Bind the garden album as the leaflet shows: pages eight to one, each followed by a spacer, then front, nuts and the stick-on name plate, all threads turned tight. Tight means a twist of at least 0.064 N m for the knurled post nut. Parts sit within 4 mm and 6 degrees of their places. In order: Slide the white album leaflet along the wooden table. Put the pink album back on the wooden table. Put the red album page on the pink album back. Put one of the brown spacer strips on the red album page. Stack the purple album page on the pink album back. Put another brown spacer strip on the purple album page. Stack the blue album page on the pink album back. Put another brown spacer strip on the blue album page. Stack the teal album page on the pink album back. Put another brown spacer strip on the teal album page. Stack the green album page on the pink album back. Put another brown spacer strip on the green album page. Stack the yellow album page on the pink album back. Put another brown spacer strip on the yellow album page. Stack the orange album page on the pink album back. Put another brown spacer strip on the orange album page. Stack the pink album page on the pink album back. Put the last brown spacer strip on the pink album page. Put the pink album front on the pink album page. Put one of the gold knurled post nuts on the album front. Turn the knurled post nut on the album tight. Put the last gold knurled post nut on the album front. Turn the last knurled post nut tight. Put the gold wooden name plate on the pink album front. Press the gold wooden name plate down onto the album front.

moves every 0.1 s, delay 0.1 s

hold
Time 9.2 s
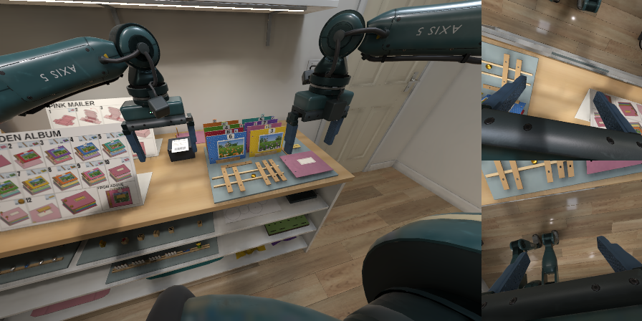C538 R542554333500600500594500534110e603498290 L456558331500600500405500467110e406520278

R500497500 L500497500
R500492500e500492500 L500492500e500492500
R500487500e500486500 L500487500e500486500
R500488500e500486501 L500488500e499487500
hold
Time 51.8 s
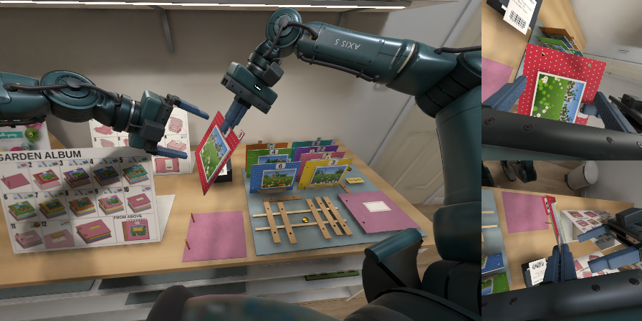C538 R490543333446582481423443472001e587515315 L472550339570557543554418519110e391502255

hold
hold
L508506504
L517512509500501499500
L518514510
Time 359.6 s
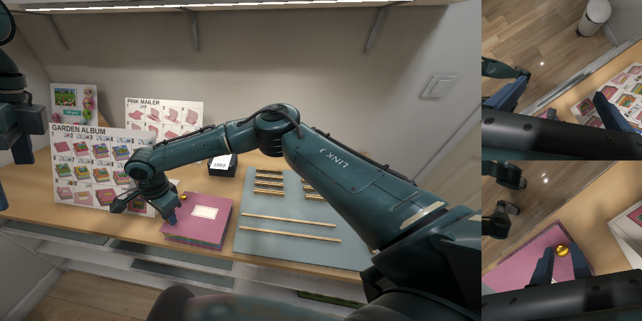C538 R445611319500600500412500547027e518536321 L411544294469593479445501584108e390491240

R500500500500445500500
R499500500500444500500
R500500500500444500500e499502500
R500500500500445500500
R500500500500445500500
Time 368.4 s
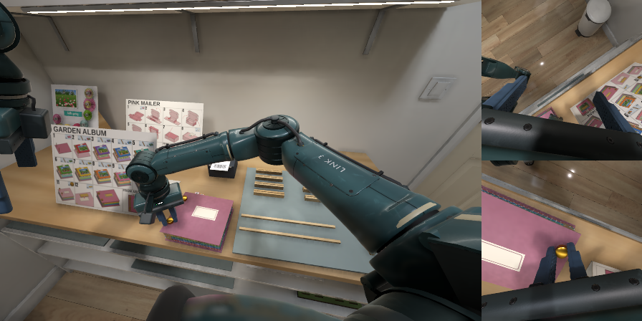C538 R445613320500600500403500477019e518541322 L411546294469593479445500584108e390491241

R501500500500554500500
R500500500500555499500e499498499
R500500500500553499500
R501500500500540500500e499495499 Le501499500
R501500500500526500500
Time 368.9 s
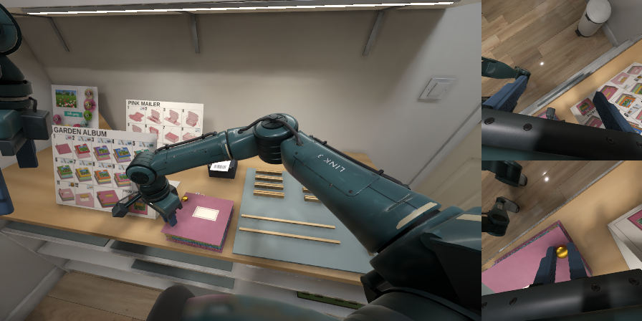C538 R445613320500600500422500562019e518540321 L411546294469593479445501584108e390492241

R501500500500519500500
R501500500500518500500
R501500499500518500500
R501500499500521500500
R500500500500533500500e498496499
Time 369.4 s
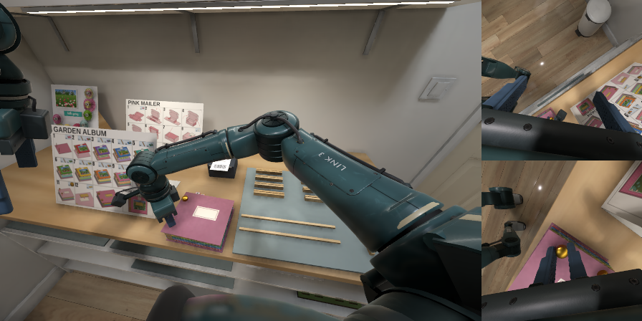C538 R445613320500600500448500585019e518539321 L411546294469593479445500584108e390491240

R500500500500543500500
R500500500500538500500
R500500500500526500500
R500500500500520500500
R500500499500518500500e498496499
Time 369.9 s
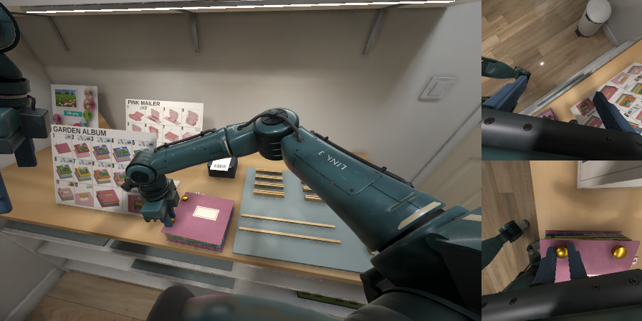C538 R445613320500600500503500600019e518538321 L411545294469593479445500584108e390491240

R500500499500518500500
R500500499500520500500
R500500499499532500500
R500500499499545500500e498496499
R500500500500553500500
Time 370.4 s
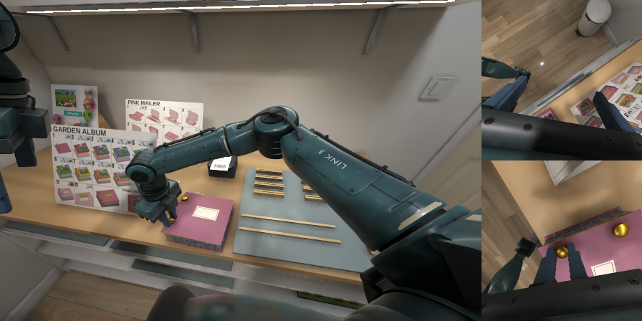C538 R445613320500600500553500585019e517536321 L411545294469593479445500584108e390491240

R500500499500552500500
R499500499500540500500
R499500499500527500500
R499499500500520500500e500496499
R500499500500518501500
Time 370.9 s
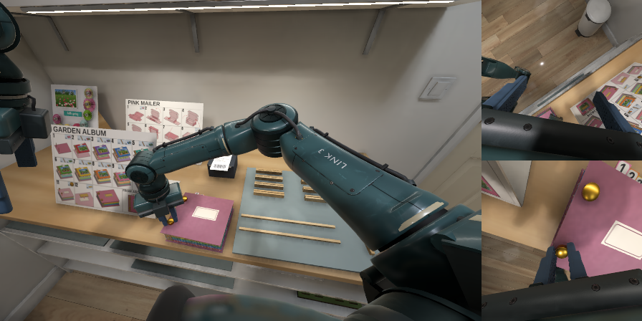C538 R445613320500600500592500538019e517536321 L411546294469593479445500584108e390491240

R499499500500517501500
R499499500500518500500
R499499500500518500500
R500500500500498500500
hold
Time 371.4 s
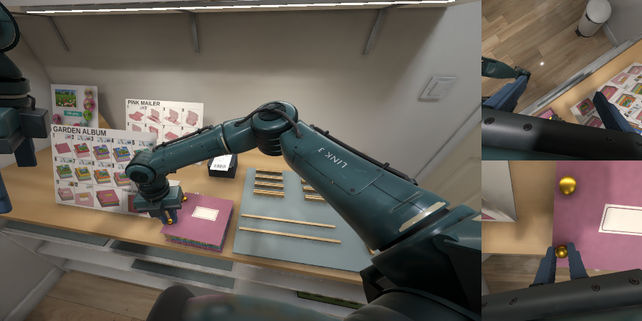C538 R445613320500600500599500513019e517535320 L411545294469593479445500584108e390491240

hold
R500500500500499500500
hold
R500500500500500500500
R500500500500504500500
R500500500500508500500
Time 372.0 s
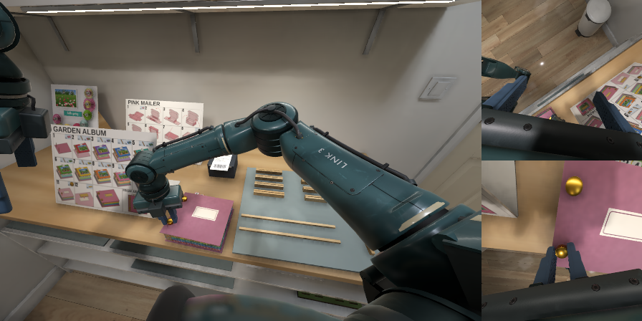C538 R445613320500600500599500517019e517535320 L411545294469593479445500584108e390491240

R500500500500507500500
hold
R500500500500501500500
hold
R500500500500502500500
R500500500500509500500
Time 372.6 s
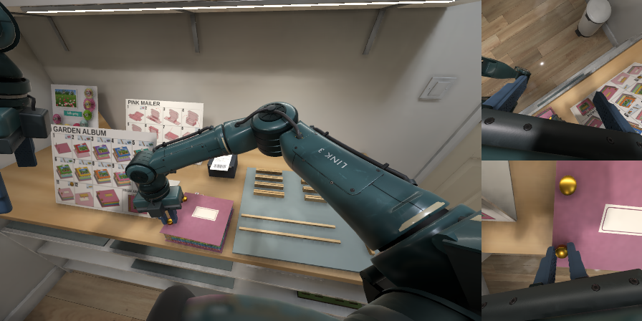C538 R445613320500600500599500510019e517535320 L411545294469593479445500584108e390491240

R500500500500516500500e499496499
R500500500500514500500
hold
hold
R500500500500512500500
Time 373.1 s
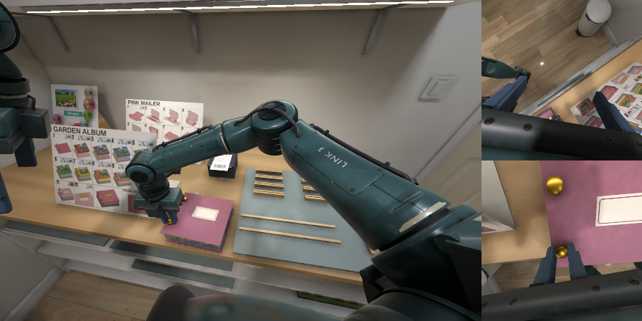C538 R445613320500600500600500493019e516534320 L411545294469593479445500584108e390491240

R500500500500522500500
R500500500500518500500
hold
hold
hold
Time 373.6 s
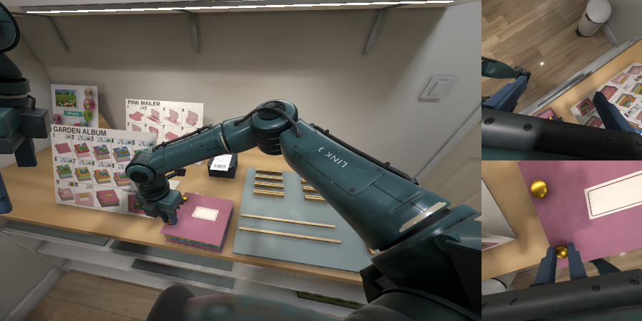C538 R445613320500600500596500472019e516534320 L411545294469593479445500584108e390491240

R500500500500500500523
hold
hold
hold
hold
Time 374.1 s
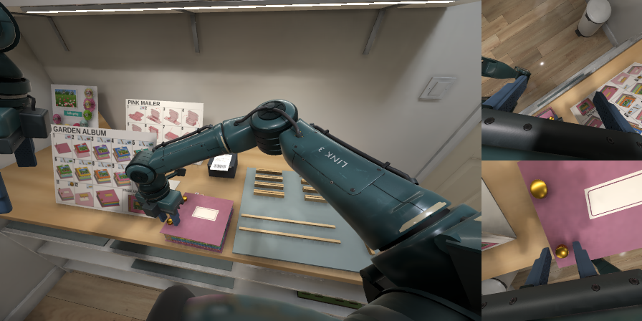C538 R445613320500600500596500472042e516534320 L411545294469593479445500584108e390491240

hold
R501494500
R505482501500498500500
R517479503500495501500e519483507
R535487506500490500500e535484512
R548496508500487500500e545487514
